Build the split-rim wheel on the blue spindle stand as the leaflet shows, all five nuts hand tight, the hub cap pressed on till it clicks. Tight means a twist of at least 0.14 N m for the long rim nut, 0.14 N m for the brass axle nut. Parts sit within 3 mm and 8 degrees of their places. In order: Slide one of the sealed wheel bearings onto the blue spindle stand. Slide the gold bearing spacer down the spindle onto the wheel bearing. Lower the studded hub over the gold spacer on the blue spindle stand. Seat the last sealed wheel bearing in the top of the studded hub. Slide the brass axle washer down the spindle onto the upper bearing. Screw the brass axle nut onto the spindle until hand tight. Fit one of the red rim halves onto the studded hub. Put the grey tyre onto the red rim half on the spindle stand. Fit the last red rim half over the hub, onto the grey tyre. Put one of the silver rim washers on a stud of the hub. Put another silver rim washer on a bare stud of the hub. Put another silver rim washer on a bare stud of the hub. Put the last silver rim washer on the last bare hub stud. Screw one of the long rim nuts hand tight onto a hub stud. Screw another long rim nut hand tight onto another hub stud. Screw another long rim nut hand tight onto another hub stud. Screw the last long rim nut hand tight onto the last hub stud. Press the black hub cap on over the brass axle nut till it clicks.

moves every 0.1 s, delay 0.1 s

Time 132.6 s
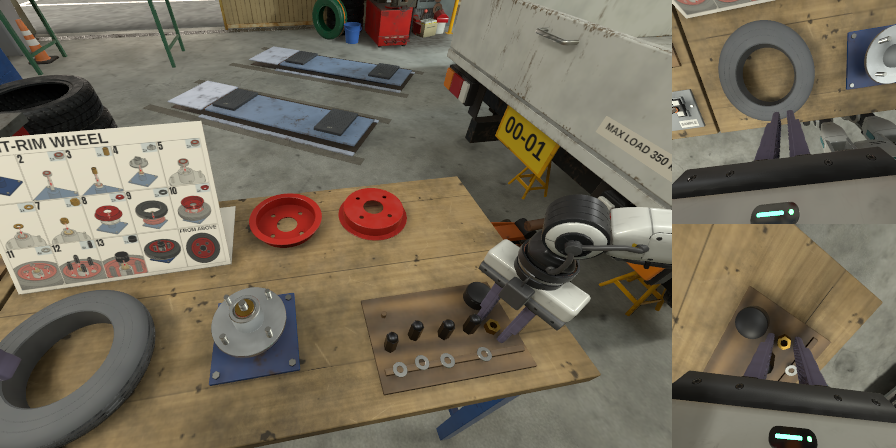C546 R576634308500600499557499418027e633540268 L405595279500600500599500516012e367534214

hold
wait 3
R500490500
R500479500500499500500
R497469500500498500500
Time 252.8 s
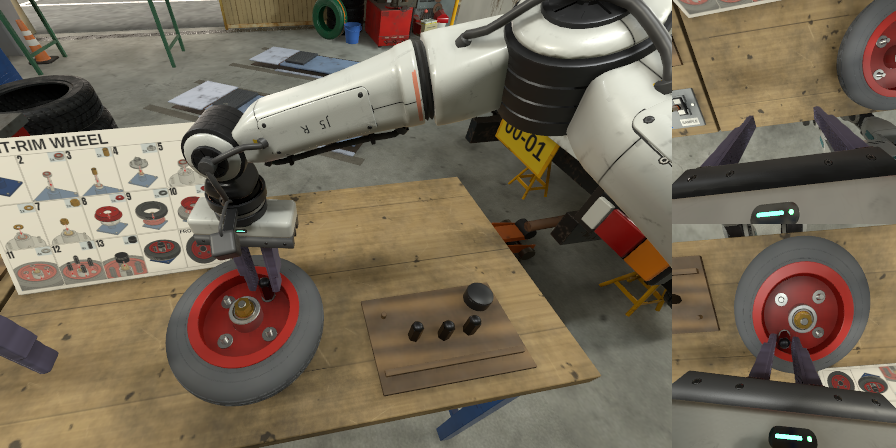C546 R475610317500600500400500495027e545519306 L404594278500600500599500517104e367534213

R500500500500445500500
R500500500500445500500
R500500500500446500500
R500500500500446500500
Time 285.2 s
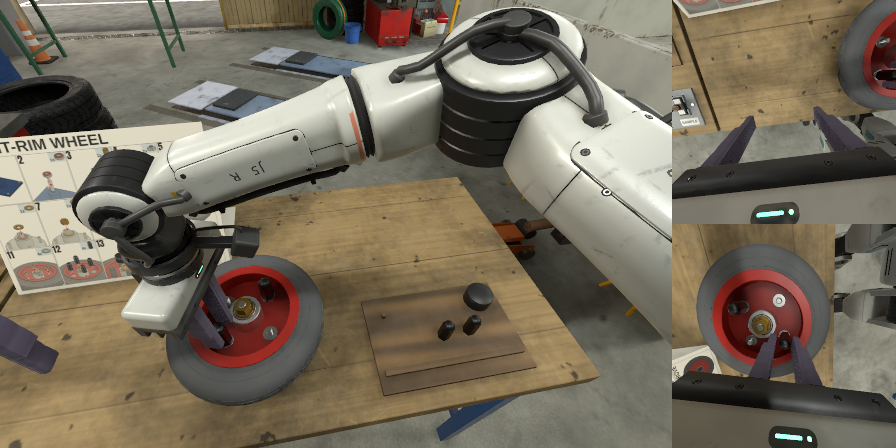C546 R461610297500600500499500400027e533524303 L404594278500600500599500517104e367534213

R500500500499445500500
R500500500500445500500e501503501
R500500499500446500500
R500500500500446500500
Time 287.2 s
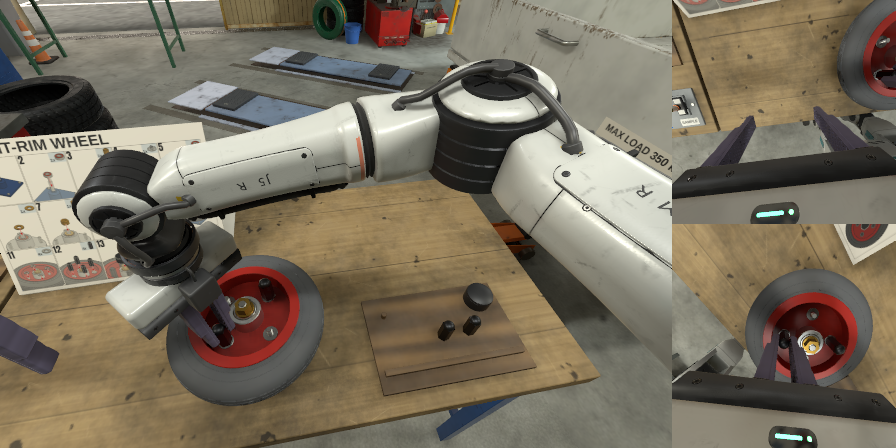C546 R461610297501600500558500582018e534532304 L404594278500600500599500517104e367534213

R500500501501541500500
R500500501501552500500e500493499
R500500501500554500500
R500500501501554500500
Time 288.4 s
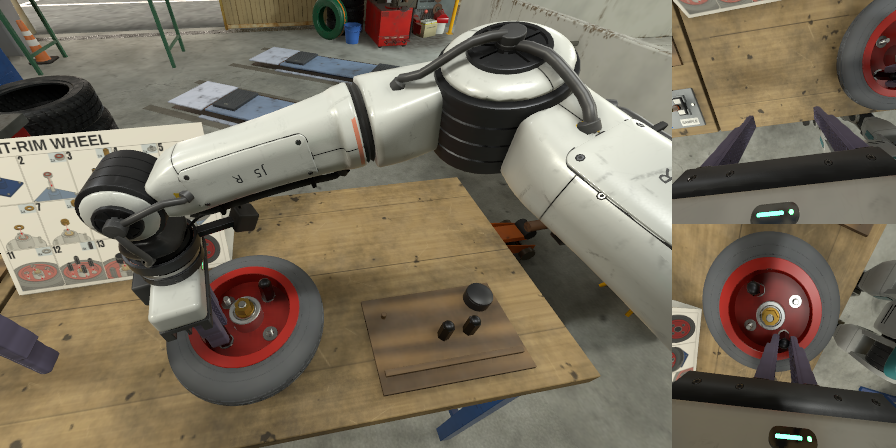C546 R460611297500600499524499403018e533526303 L404594278500600500599500517104e367534213

R501500501501554500500
R501500501500555499500
R500500501500555499500e496491496
R500500501500554499500
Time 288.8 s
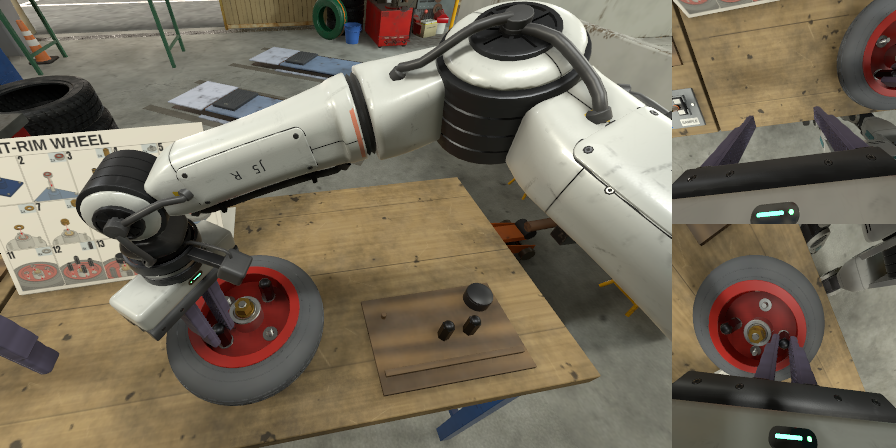C546 R460610297500600499444499417018e533523303 L404594278500600500599500517104e367534213

R500500501500554499500
R500500501500555499500
R501500501500555499500
R501500501500554500500e495487494
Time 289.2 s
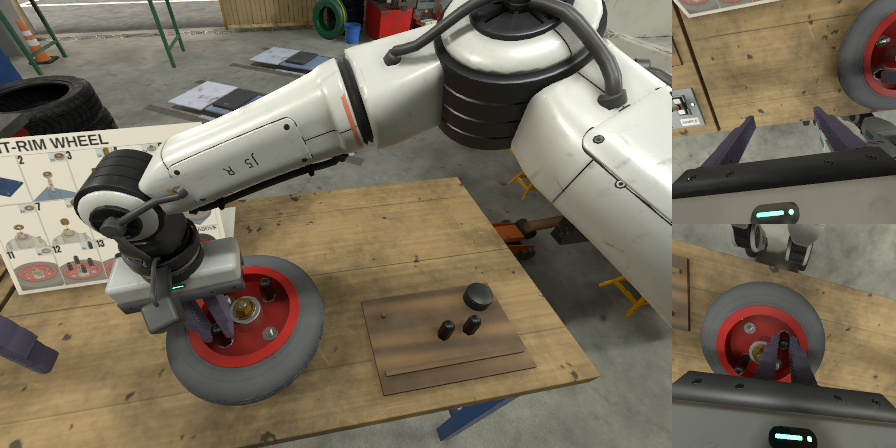C546 R460610297500600499401500486018e531519301 L404594278500600500599500517104e367534213

R501500501501554499500
R500501501500554499500
R501500501500554499500
R501500501501545500500
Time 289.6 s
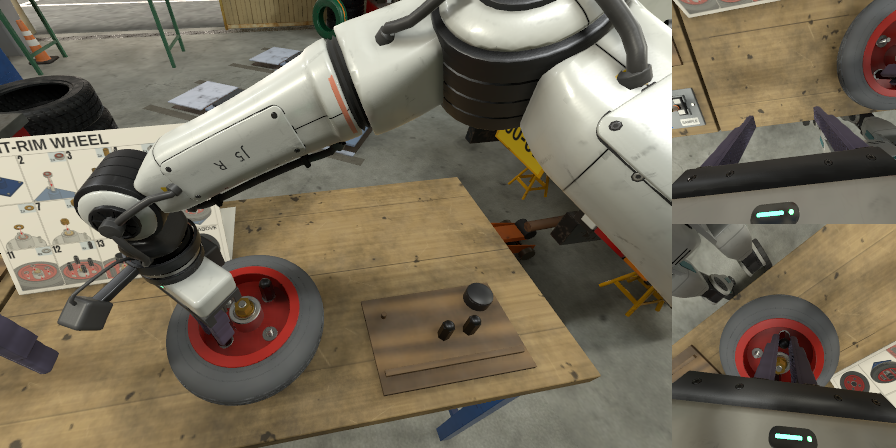C546 R460610297500600499423500563018e530514298 L404594278500600500599500517104e367534213

R501500501500534499510
R500500501500520499509
R501500501501509500500
hold
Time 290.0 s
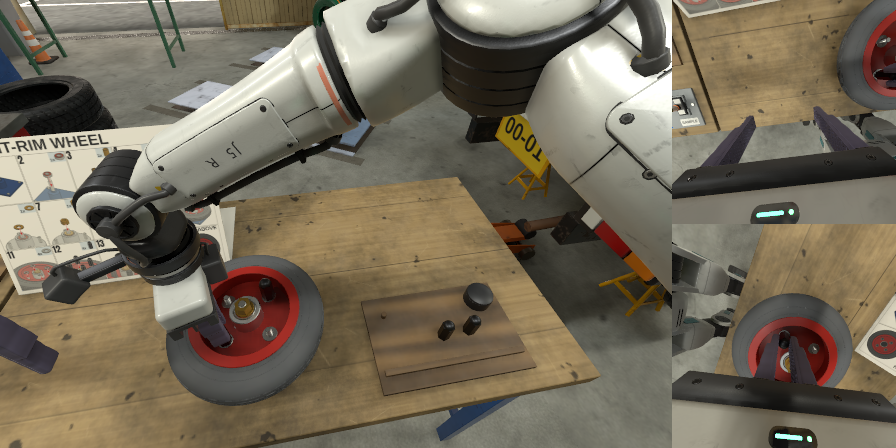C546 R460610297500600500457500590024e528510296 L404594278500600500599500517104e367534213

hold
hold
hold
hold
R500501499499477499500
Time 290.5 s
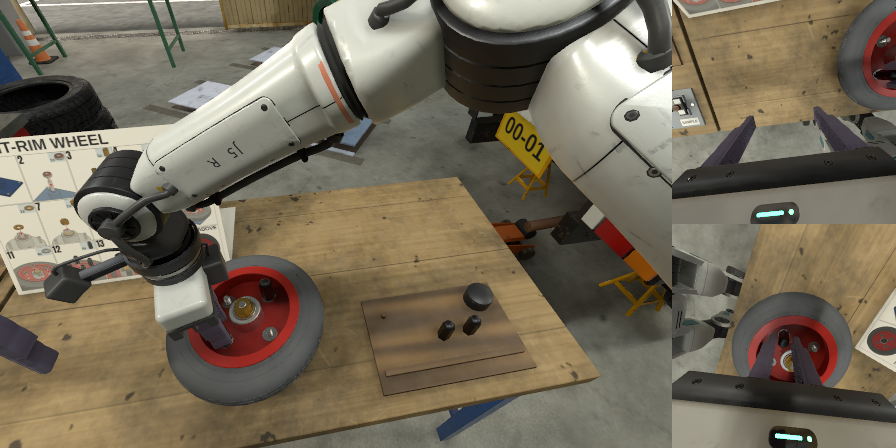C546 R461610297500600500458500591027e528510296 L404594278500600500599500517104e367534213

R500501499500454499500
R500500500500446500500
R500500500500445500500
R500500500500446500500
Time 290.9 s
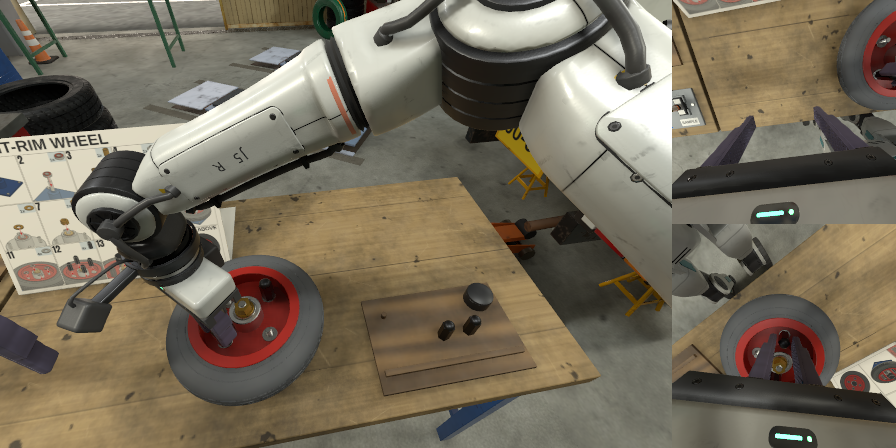C546 R461610297500600500411500546027e529514298 L404594278500600500599500517104e367534213

R500500500500446500500
R500500500499446500500
R500500500500446500500
R500500500500445500500
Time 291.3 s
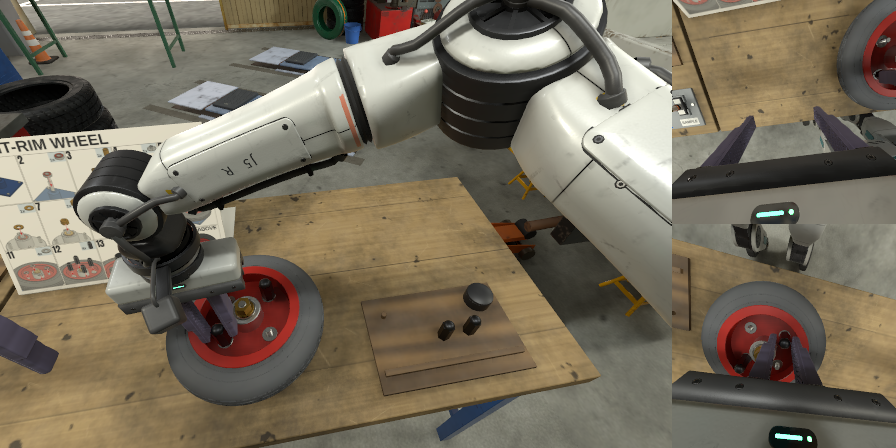C546 R460610297500600500406500466027e531519301 L404594278500600500599500517104e367534213

R500500500500445500500
R500500500500446500500
R500500500500446500500
R500501500499446500500
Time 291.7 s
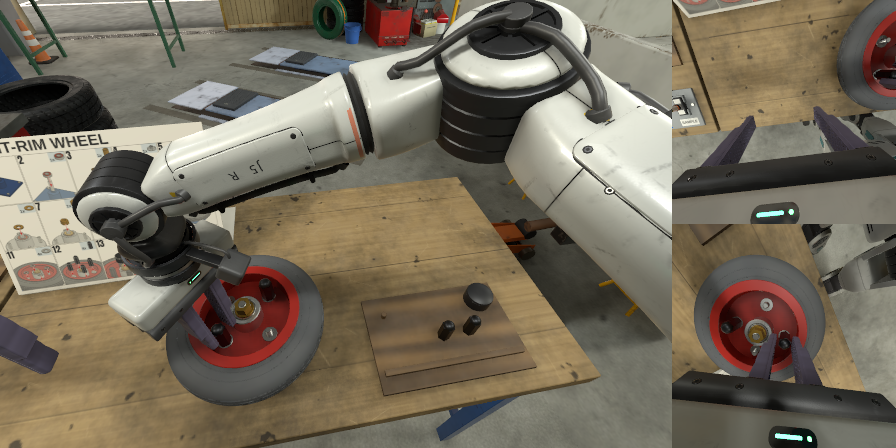C546 R460610297500600500463500407027e532523302 L404594278500600500599500517104e367534213

R500500500499446500500
R500500500500446500500
R500500500500446500500
R500500500500445500500
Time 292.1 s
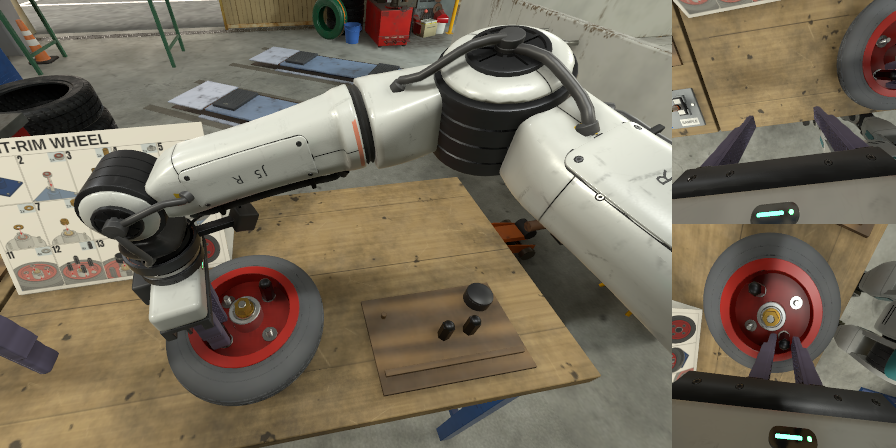C546 R461611297500600500544500410027e533526303 L404594278500600500599500517104e367534213

R500500500500445500500
R500500500500446500500e499501500
R500500500500446500500
R500500500500446500500
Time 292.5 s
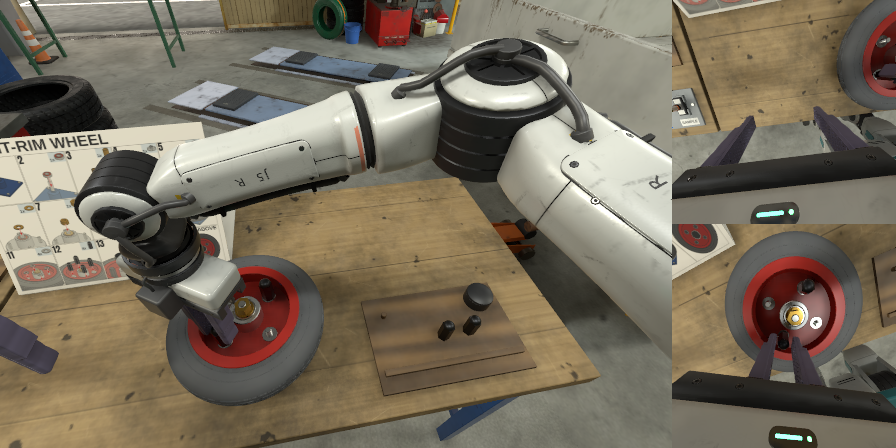C546 R461611297500600500596500472027e534528304 L404594278500600500599500517104e367534213

R500500500500446500500
R500500500500446500500
R500500500500447500500
R500500500500456499500
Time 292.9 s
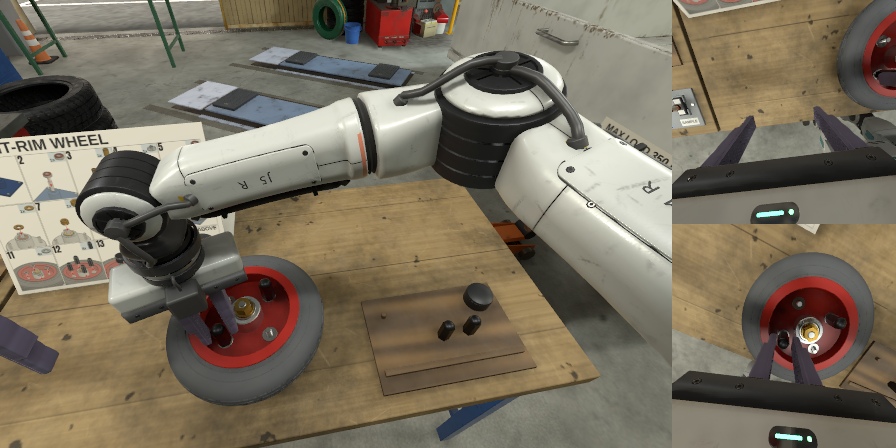C546 R460610297500600500585500552027e534530304 L404594278500600500599500517104e367534213

R500501500500467499500
R500501500500482500500
R500500500
hold
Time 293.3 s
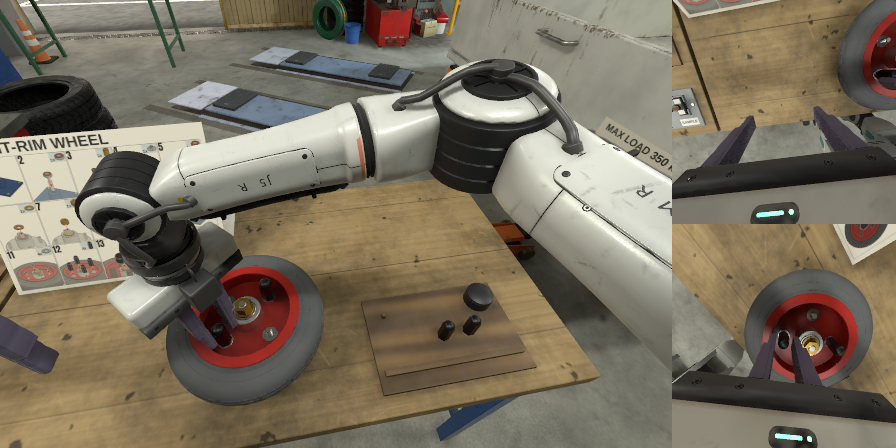C546 R461611297500600500558500582027e534532304 L404594278500600500599500517104e367534213

R500500500500500500481
hold
hold
hold
hold
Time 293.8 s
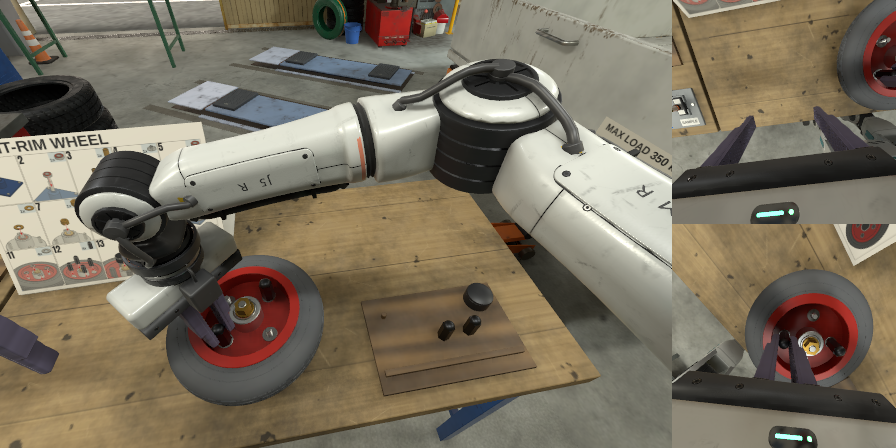C546 R460611297500600500557500582018e534532304 L404594278500600500599500517104e367534213

hold
R501500501500504500500
R501500501500523500500
R501500501500544499500
R501500501500553499500
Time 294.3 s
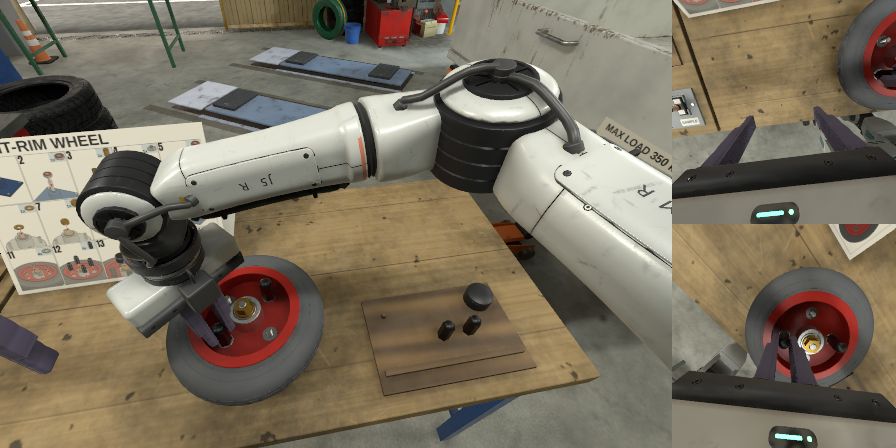C546 R460611297500600500569500572018e534532304 L404594278500600500599500517104e367534213

R501500501500555500500
R501500501500555500500
R501500501500555499500e498492498
R500500501500555499500
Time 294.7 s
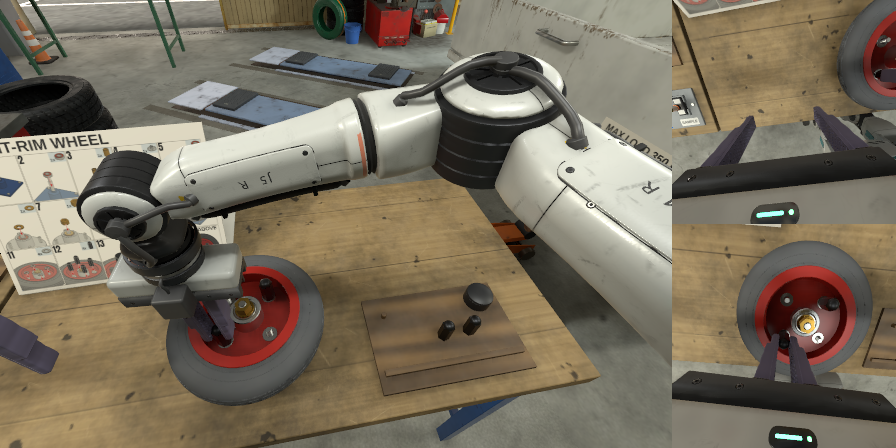C546 R460611297500600500600500499018e534530304 L404594278500600500599500517104e367534213

R501500501500555500500
R501500501501555500500
R501500501500555499500
R500500501500555499500
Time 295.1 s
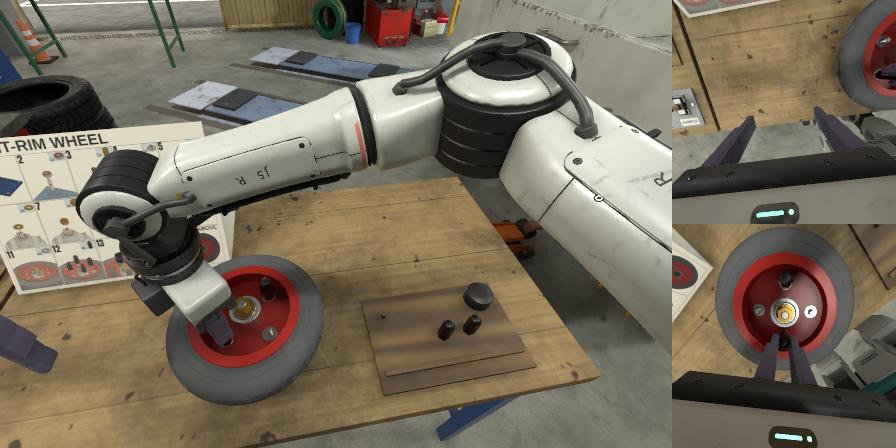C546 R460610297500600500567500426018e534527304 L404594278500600500599500517104e367534213

R501500501501555499500
R501500501500556500500
R501500501500555500500
R501500501500555499500
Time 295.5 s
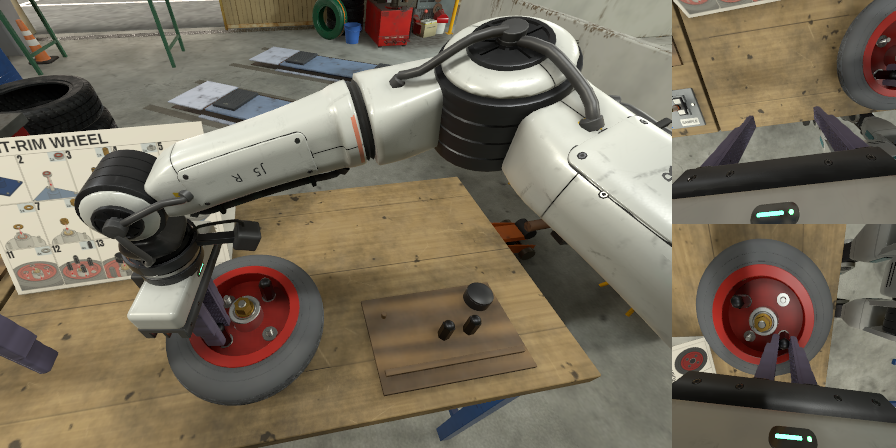C546 R460610297500600499489499401018e533525303 L404594278500600500599500517104e367534213

R500500501500555499500e497489496
R500500501501555499500
R501500501501555499500
R501500501500555500500
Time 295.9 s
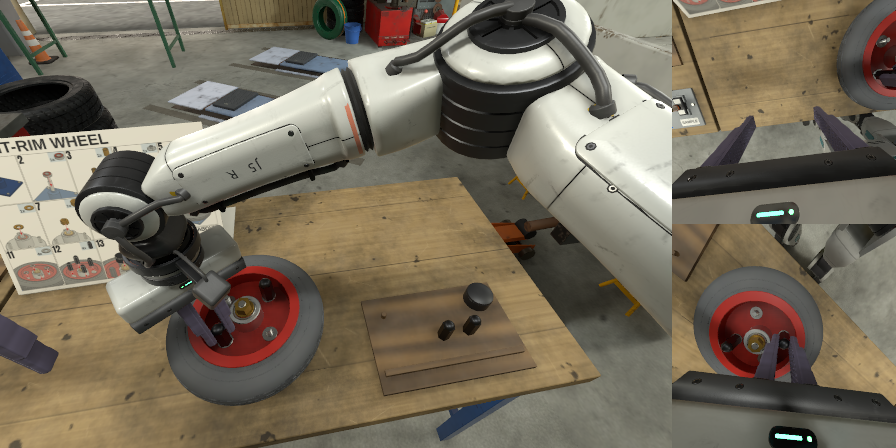C546 R460611297500600500419500441018e532521302 L404594278500600500599500517104e367534213

R501500501500555500500
R500500501500555499500
R500500501500554499500
R501500501500554500500
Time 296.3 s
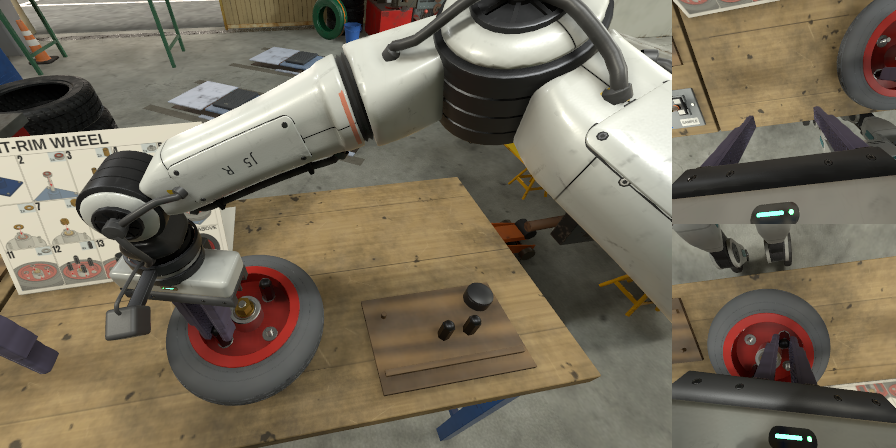C546 R460611297500600500402500521018e531517300 L404594278500600500599500517104e367534213

R501500501500553500500
R500500501500544499500
R500500501500531499510
R501500501500517500509
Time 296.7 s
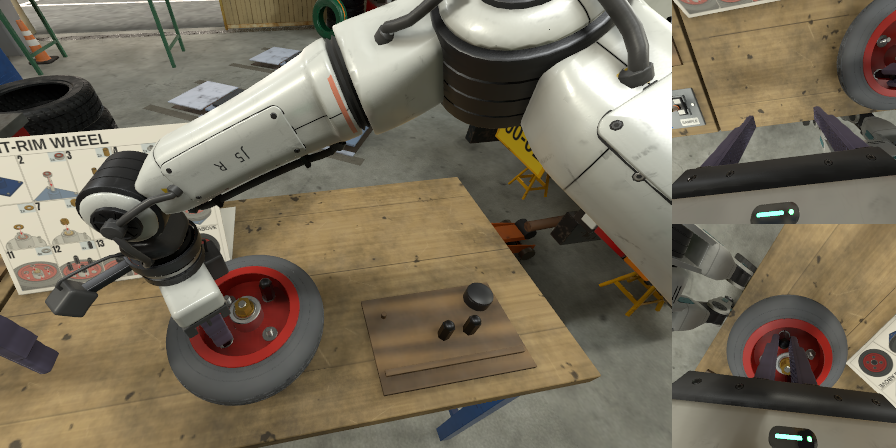C546 R460611297500600500444500583018e529513298 L404594278500600500599500517104e367534213

R501500501500507500500
R500500500
hold
hold
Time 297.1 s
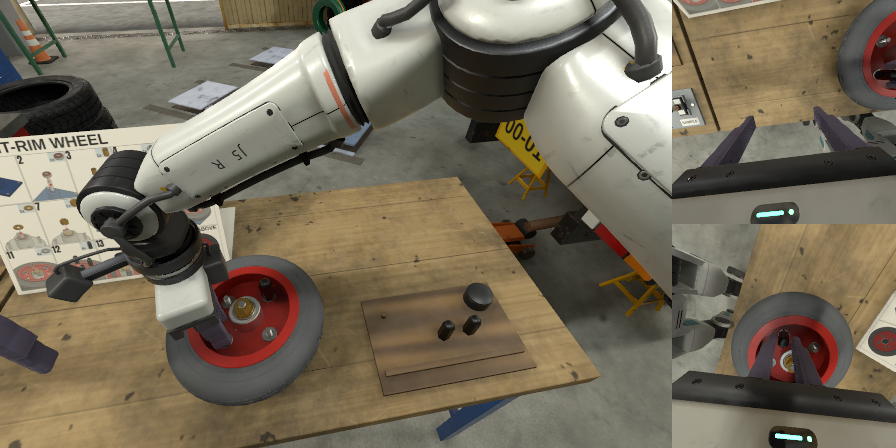C546 R461611297500600500458500591027e529512297 L404594278500600500599500517104e367534213

hold
hold
hold
R500500500500477500500
R500500500500454500500
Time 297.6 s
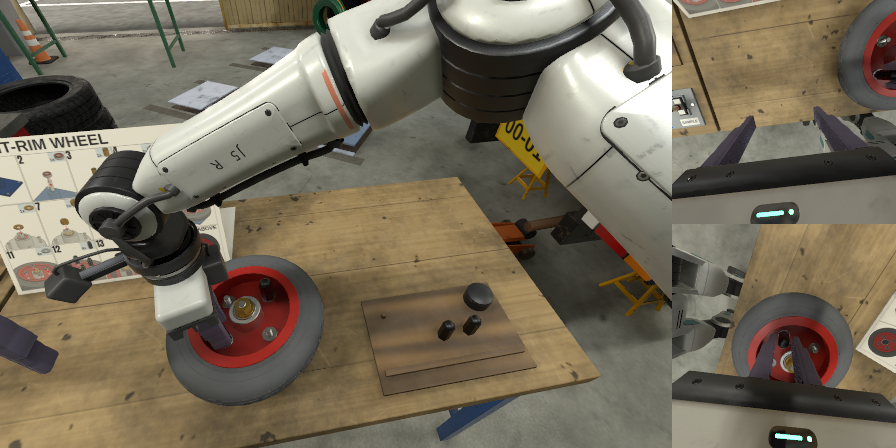C546 R460611297500600500453500588027e529512297 L404594278500600500599500517104e367534213

R500500500500447500500
R500500500500446500500
R500500500500445500500
R500500500500446500500
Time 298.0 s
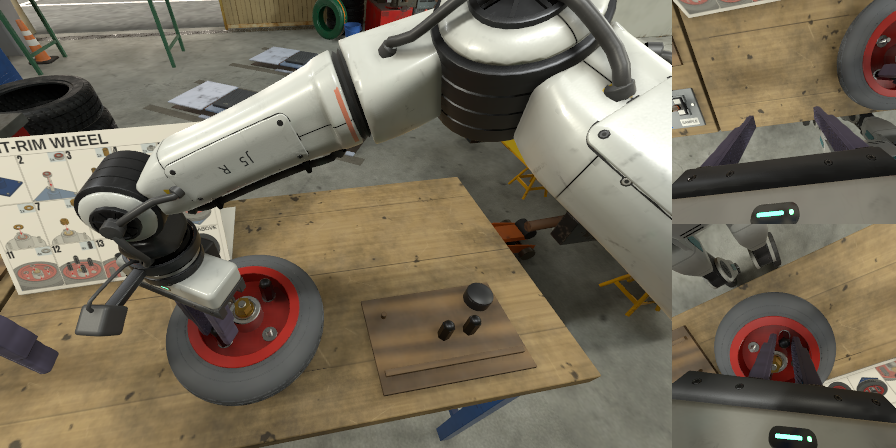C546 R460611297500600500404500527027e530516300 L404594278500600500599500517104e367534213

R500500500500446500500
R500500500500445500500
R500500500500446500500e502505502
R500500499500446500500
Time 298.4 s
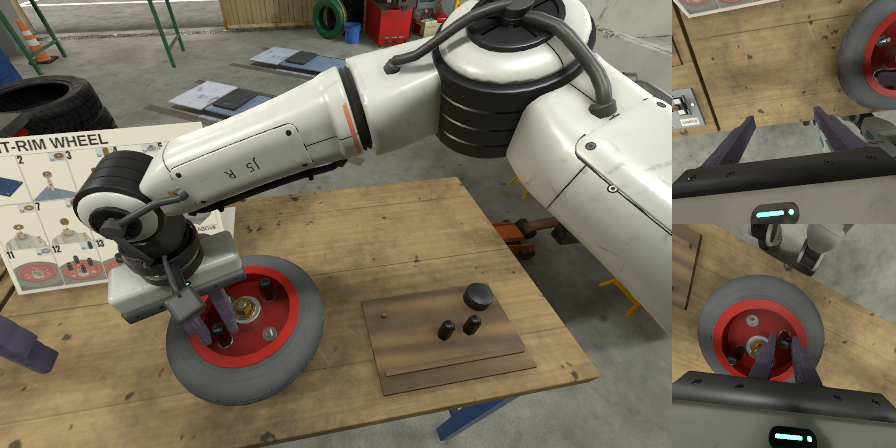C546 R460611297500600500416500446027e532521301 L404594278500600500599500517104e367534213

R500500500500446500500
R500500500499446500500
R500500500499446500500
R500500500500447501500
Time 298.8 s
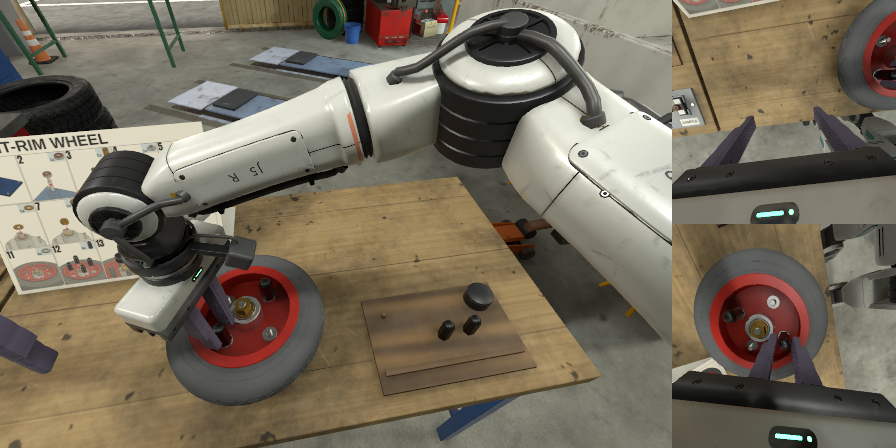C546 R460611297501600500483500402027e532524302 L404594278500600500599500517104e367534213

R500501500500456500500
R500500500500468500500
R499500500500483500500
hold
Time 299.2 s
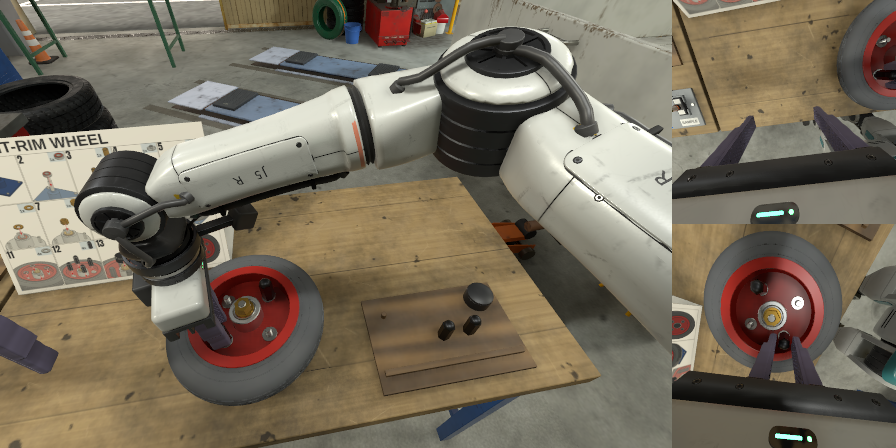C546 R460611297500600500540500409027e533526303 L404594278500600500599500517104e367534213

hold
R500500500500500500481
hold
hold
hold
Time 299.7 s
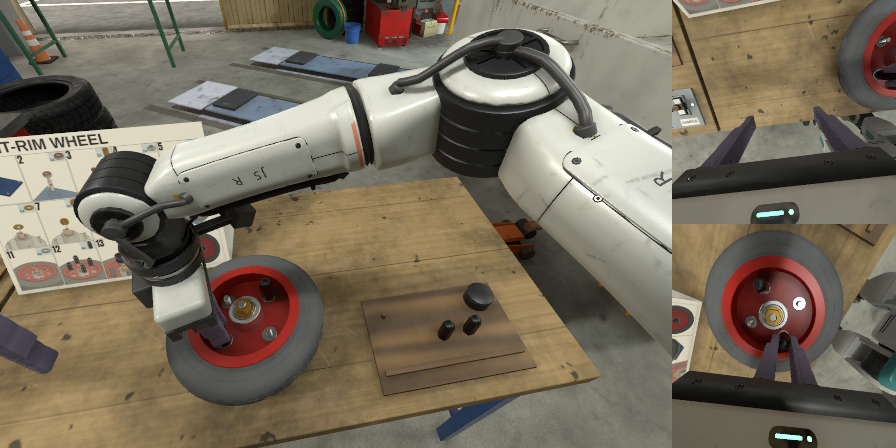C546 R460611297500600500542500409018e533527303 L404594278500600500599500517104e367534213

R500500500500504500500
R500500500500523500500
R500500500500544500500
R500500500500553500500e499492498
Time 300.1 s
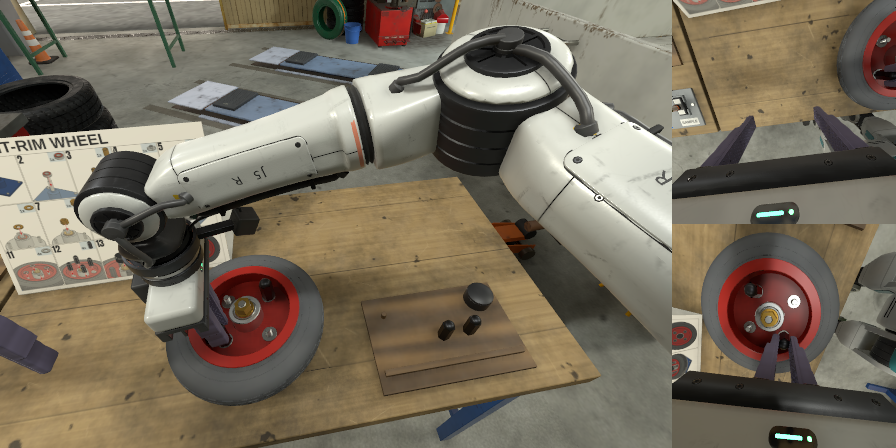C546 R460611297500600500519500402018e533526303 L404594278500600500599500517104e367534213

R500500501500554500500
R500500501500554500500
R500500501501554500500
R500500501501554500500
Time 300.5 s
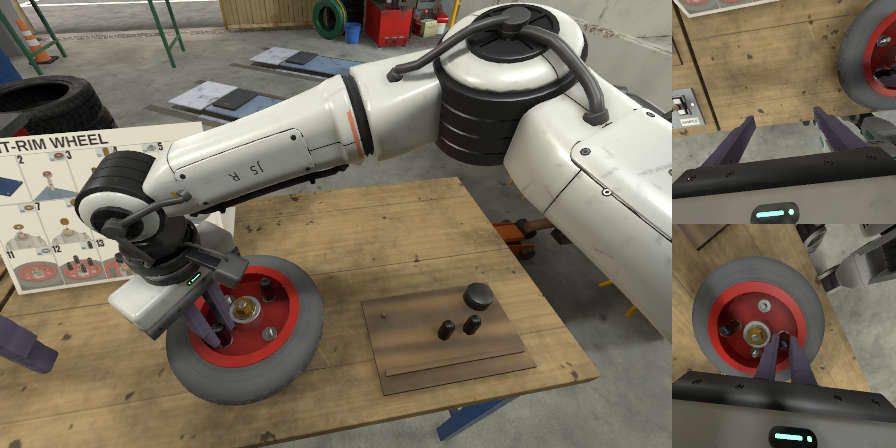C546 R460611297500600500440500420018e532523302 L404594278500600500599500517104e367534213

R500500501500555500500
R500500501500555500500e496487495
R501500501501554500500
R501500501501554499500
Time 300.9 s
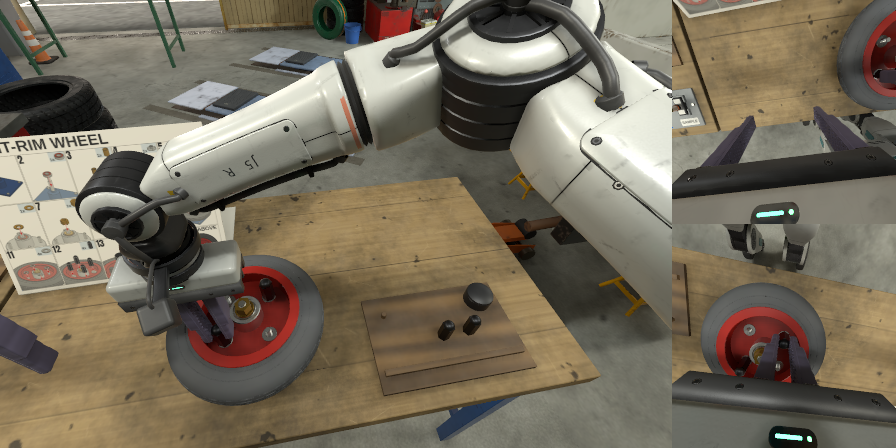C546 R460611297500600499400500491018e531519301 L404594278500600500599500517104e367534213

R501500501500553499500
R501500501501544499500
R501500501501534499500
R502500501500526499500
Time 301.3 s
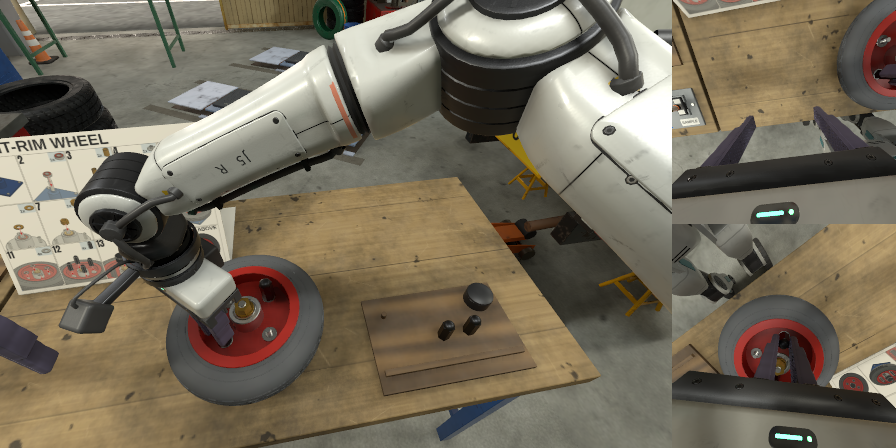C546 R460611297500600500419500559018e530515299 L404594278500600500599500517104e367534213

R503500500500521499500
R504500499500520499500
R505500499500518499500
R505500499500512499500
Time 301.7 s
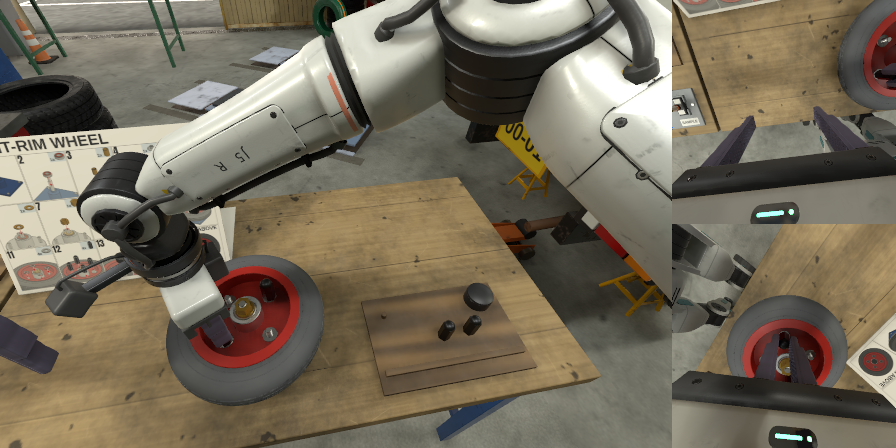C546 R460611297499600500442499581018e529512298 L404594278500600500599500517104e367534213

hold
hold
R503500499500496498500
R502500500500491498511
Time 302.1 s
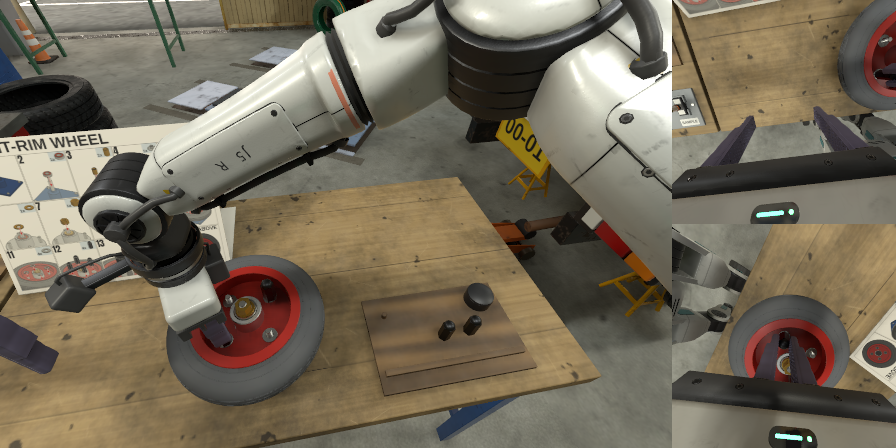C546 R460611297499600500447499585018e530512297 L404594278500600500599500517104e367534213

R501500501500492499500
hold
hold
hold
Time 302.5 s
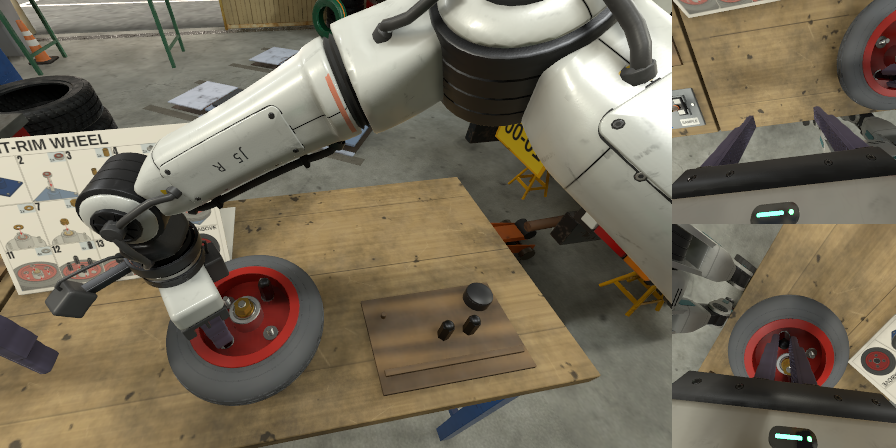C546 R461611297500600500440500580026e529513298 L404594278500600500599500517104e367534213

hold
R500498500500500500504
R501490500
R505482500500498500500
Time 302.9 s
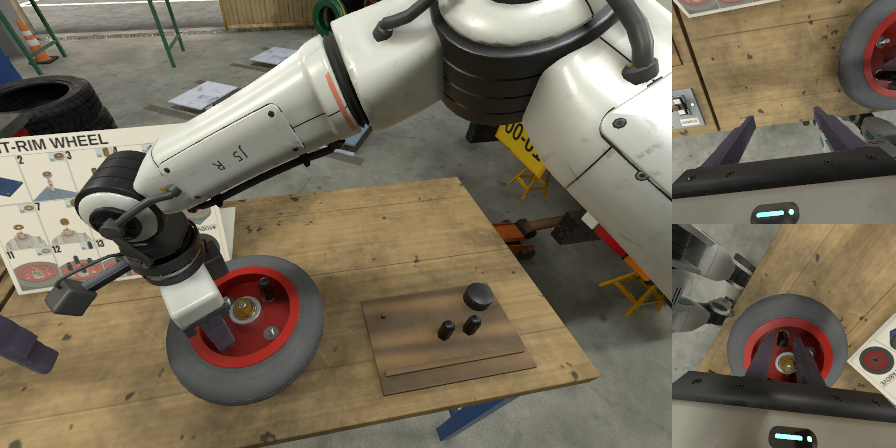C546 R461610297500600500440500580033e529512298 L404594278500600500599500517104e367534213

R520481501500488500500
R535484504500479500500
R548491506500472500500
R556497506500468499500
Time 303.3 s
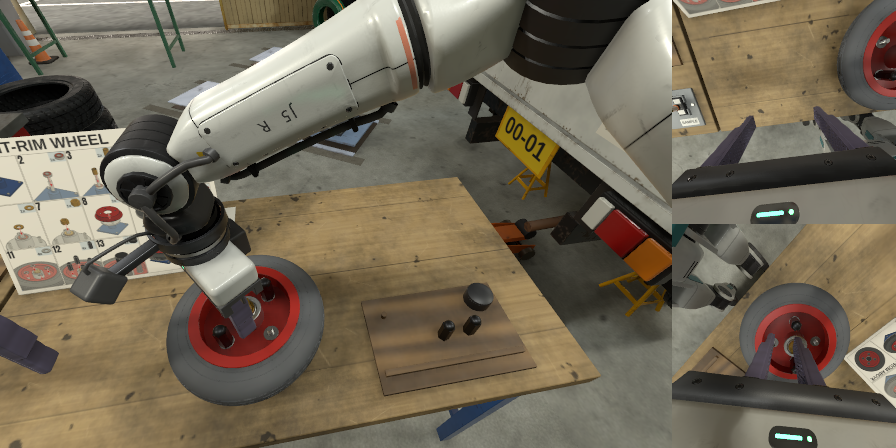C546 R472603298499600500424499565033e539507300 L404594278500600500599500517104e367534213

R559501505499466499500
R561503506499466499500
R561507506500466499500
R560511506500465499500
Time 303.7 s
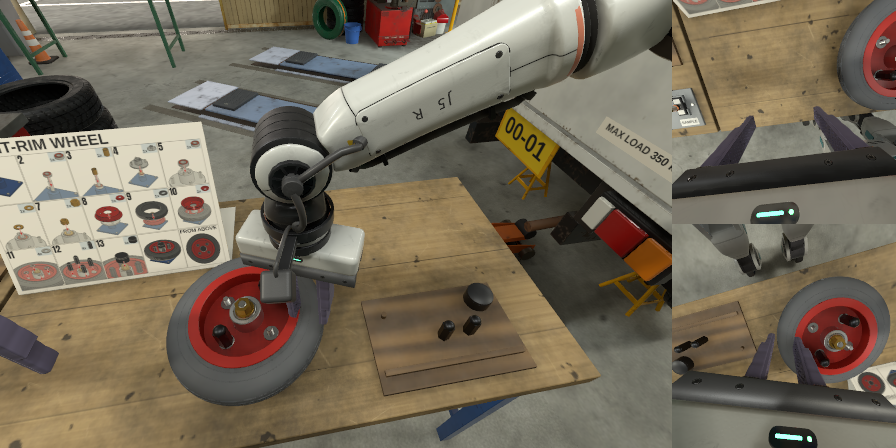C546 R498603300499600500402499518033e564506304 L404594278501600500599499517104e367534213

R560513506500465499500
R560514506500466499500
R560514505499466499500e555512483
R559513505499466499500
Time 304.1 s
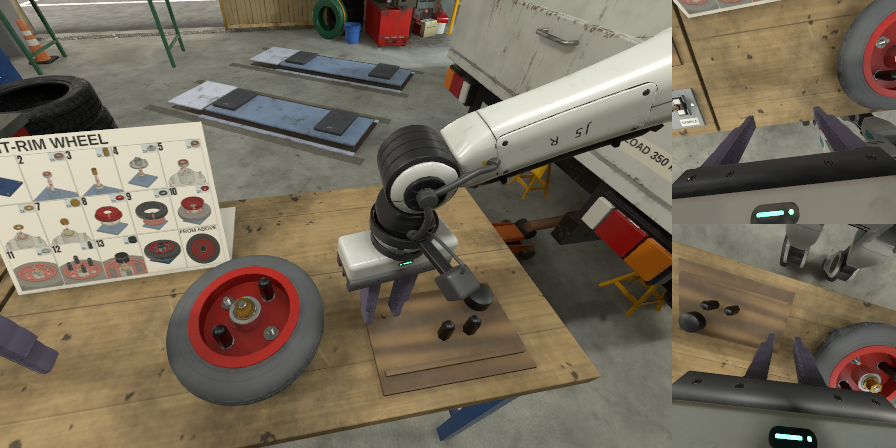C546 R524609303499600500406499466033e591511301 L404594278501600500599499517104e367534213

R554512505500468499500
R548511504500471499500e545523474
R539509504500477499500e536521476
R530507504500483499500e524516481
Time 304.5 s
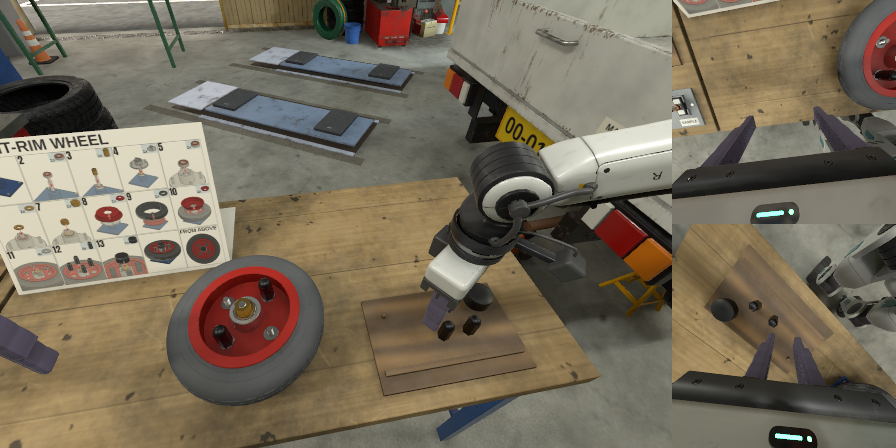C546 R547614304499600499431499427033e614519289 L404594278501600500599499517104e367534213

R517504502500490499500e513510489
Re504504497
hold
hold
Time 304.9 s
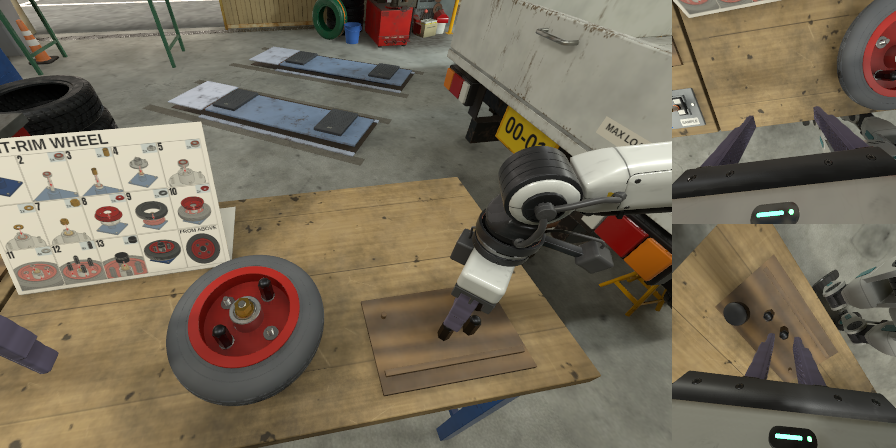C546 R553615305499600499441499419033e621524283 L404594278500600500599500517104e367534213

R499509500501500499500
R499518500
R499521500e496512506
R499521501e500515504
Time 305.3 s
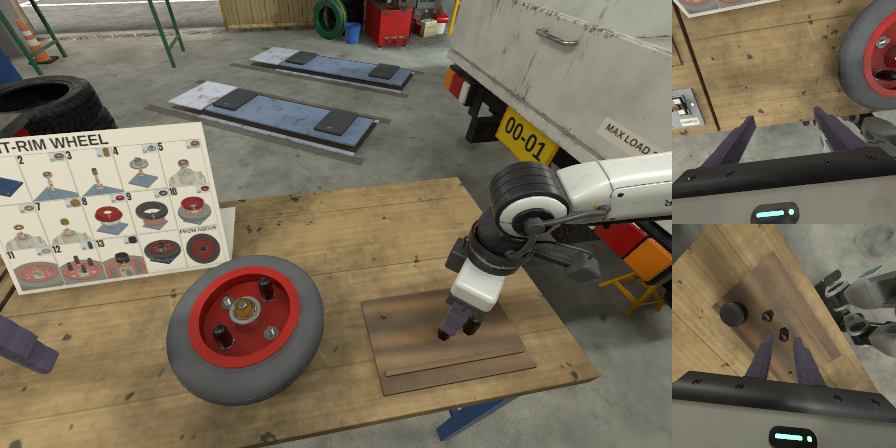C546 R553621305501600500441500419033e620525285 L404594278500600500599500517104e367534213

R499517500e500512503
R500511500e499507502
R500505501
R500502500
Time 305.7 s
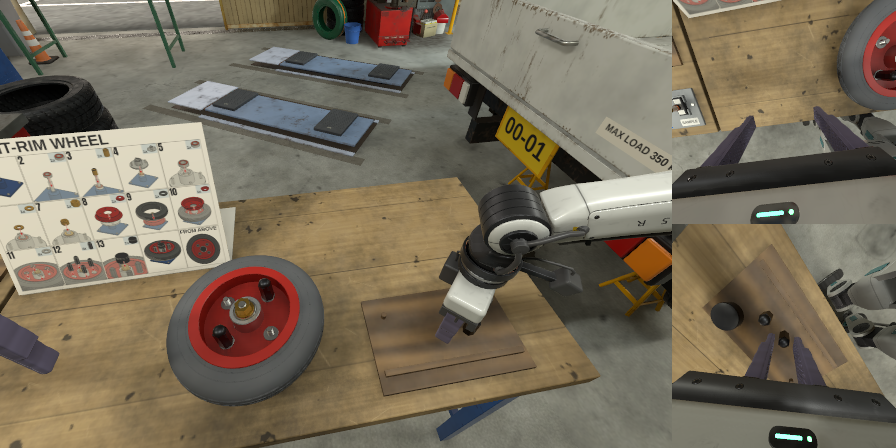C546 R553627305501600500441500419033e619530287 L404594278500600500599500517104e367534213

hold
R500500500500499500475
hold
hold
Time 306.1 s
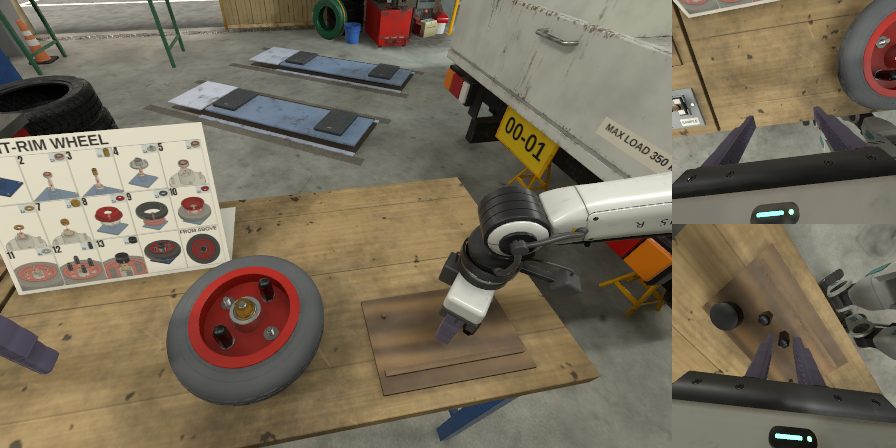C546 R553627305500600500442500419033e619531287 L404594278500600500599500517104e367534213

R500500500
hold
hold
R500489500
R499477500
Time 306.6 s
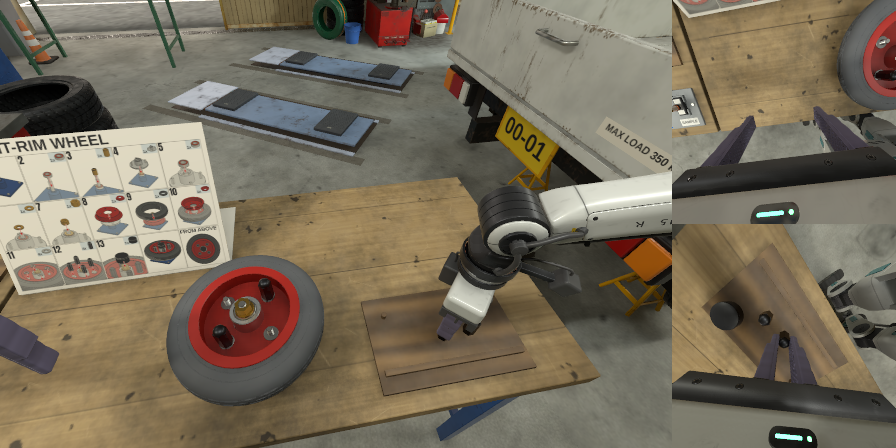C546 R553627305501600500442500419018e619531287 L404594278500600500599500517104e367534213

R496467500500496500500
R491463500499490500500
R480469502499478500500
R470477503500466500500e475484519
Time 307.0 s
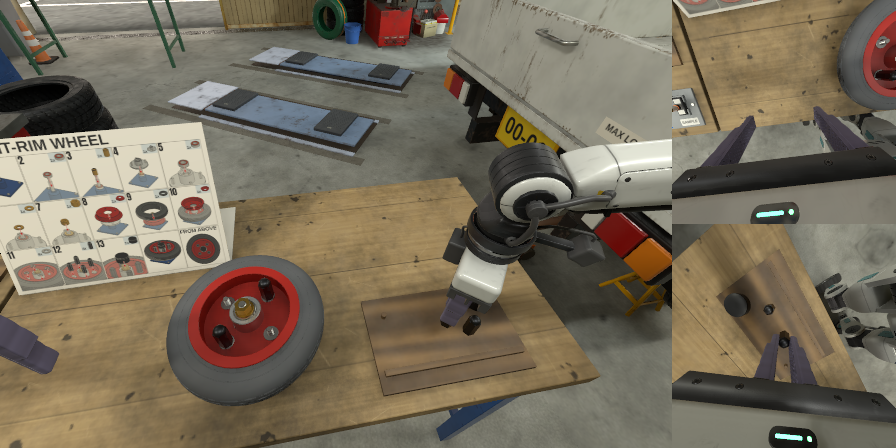C546 R550613306500600500452500413018e620526285 L404594278500600500599500517104e367534213

R464484503500461500500e468484523
R461487503500460500500
R461489503500460500500
R462490504500460500500
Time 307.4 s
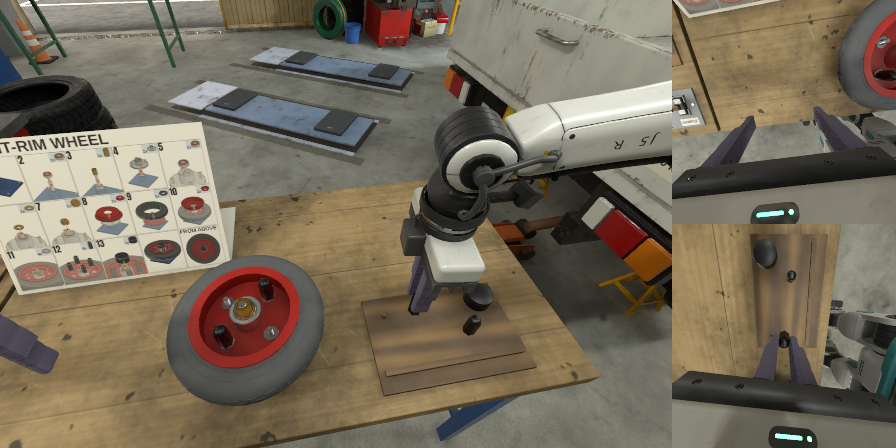C546 R534605307501600500509500400018e607520295 L404594278500600500599500517104e367534213

R461490504499460501500
R461489504499460501500e465495514
R462489503500461501500
R461489503501461501500
